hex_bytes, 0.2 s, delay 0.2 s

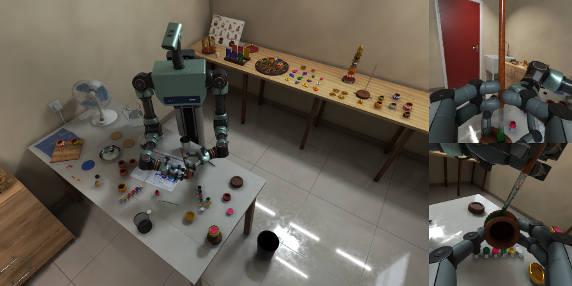R -215 1188 898, 94 30 -14, -3 -36 -93, 37, tips 0 -27 146, 12 28 146, -12 27 146. L -206 1092 894, -91 -2 -42, -42 -2 91, 1, tips 0 10 129, 12 -8 131, -12 -7 129. Base. Camera 1377, -3 72 69, 100 3 0

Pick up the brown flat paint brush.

800800800800800800D318008008008008008008008008007F182C843800800800FFF800800800800800800800800800800800800
